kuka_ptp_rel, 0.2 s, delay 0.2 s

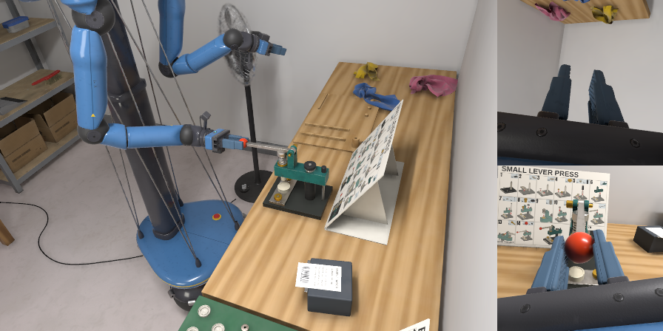R joints -45 -25 100 -107 -48 -83, 429 -90 976, 100 -1 3, -2 -97 26, 31. L joints 7 -24 142 -41 -68 40, 392 394 1109, 58 69 -43, -77 64 0, 24. Torso joints 768. Base. Camera 956 -1031 1717, -38 69 -61, 91 41 -10

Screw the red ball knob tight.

R: PTP_REL {A1 0.00, A2 0.10, A3 -0.19, A4 -0.37, A5 -0.10, A6 24.79}
R: GRIP(0.0)
